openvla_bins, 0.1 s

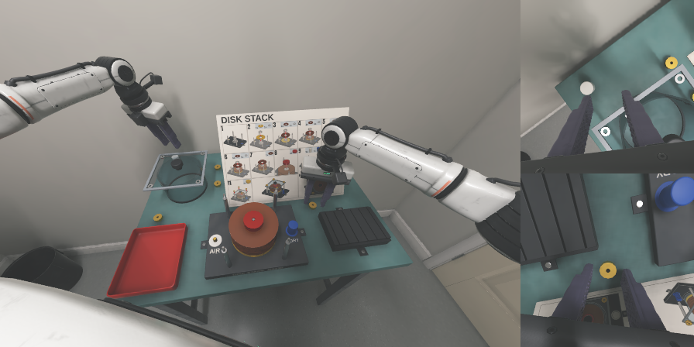R 180 91 576, 0 71 71, -98 -15 15, 42. L -331 -114 644, 9 52 85, 94 25 -25, 44. Base. Head 15 45. Camera 1367, 0 -71 -71

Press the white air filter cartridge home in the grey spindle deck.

128 128 128 128 128 128 84 122 127 135 129 118 118 87 128 128 128 128 128
